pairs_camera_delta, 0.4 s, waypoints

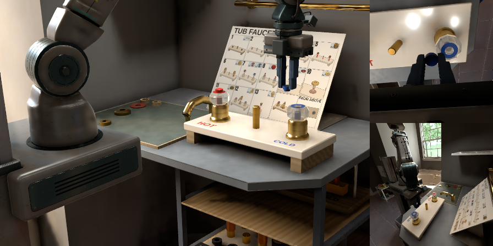R 252 -97 1304, 4 95 30, 72 18 -67, 20. Base. Camera 496, -4 -95 -30

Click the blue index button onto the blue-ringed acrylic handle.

position x=+12 y=+12 z=-7 rotation rx=+0.0 ry=+0.4 rz=-0.1 grip=-20
